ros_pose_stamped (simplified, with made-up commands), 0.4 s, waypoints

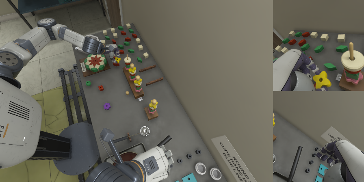R 574 -199 278, 0 0 -100, 98 20 0, 70, tips 15 5 124, 21 89 126, 4 90 126, -12 90 121, -28 92 108. L 508 385 107, 22 -14 -97, -52 -85 0, 14, tips 15 -24 124, 15 -64 125, 6 -44 67, -10 -39 60, -21 -40 54. Camera 536 -194 773, 7 44 -89, 98 -18 -1
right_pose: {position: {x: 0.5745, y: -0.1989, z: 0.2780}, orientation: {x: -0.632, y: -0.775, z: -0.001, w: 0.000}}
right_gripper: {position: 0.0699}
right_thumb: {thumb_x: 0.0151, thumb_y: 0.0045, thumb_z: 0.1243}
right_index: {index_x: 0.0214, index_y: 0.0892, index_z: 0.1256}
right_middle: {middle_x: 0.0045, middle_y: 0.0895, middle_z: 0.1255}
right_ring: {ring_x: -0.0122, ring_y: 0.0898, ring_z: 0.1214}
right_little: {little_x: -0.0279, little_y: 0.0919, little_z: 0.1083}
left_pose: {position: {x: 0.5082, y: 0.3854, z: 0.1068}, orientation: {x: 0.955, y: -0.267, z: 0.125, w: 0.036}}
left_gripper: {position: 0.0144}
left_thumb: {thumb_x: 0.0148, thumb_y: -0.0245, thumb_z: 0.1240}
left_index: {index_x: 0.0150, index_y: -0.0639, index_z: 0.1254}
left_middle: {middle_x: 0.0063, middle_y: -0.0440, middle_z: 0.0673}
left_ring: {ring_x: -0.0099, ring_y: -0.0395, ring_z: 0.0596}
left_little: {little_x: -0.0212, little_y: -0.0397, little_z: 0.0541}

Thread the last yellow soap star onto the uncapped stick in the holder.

right_pose: {position: {x: 0.5746, y: -0.1989, z: 0.2780}, orientation: {x: -0.632, y: -0.775, z: -0.001, w: 0.000}}
right_gripper: {position: 0.0700}
right_thumb: {thumb_x: 0.0152, thumb_y: 0.0046, thumb_z: 0.1250}
right_index: {index_x: 0.0214, index_y: 0.0894, index_z: 0.1256}
right_middle: {middle_x: 0.0045, middle_y: 0.0897, middle_z: 0.1255}
right_ring: {ring_x: -0.0121, ring_y: 0.0900, ring_z: 0.1214}
right_little: {little_x: -0.0278, little_y: 0.0919, little_z: 0.1083}
left_pose: {position: {x: 0.5406, y: 0.3755, z: 0.1933}, orientation: {x: 0.952, y: -0.278, z: 0.125, w: 0.036}}
left_gripper: {position: 0.0003}
left_thumb: {thumb_x: 0.0159, thumb_y: -0.0290, thumb_z: 0.1229}
left_index: {index_x: 0.0161, index_y: -0.0587, index_z: 0.1243}
left_middle: {middle_x: 0.0062, middle_y: -0.0439, middle_z: 0.0661}
left_ring: {ring_x: -0.0099, ring_y: -0.0415, ring_z: 0.0586}
left_little: {little_x: -0.0212, little_y: -0.0407, little_z: 0.0531}
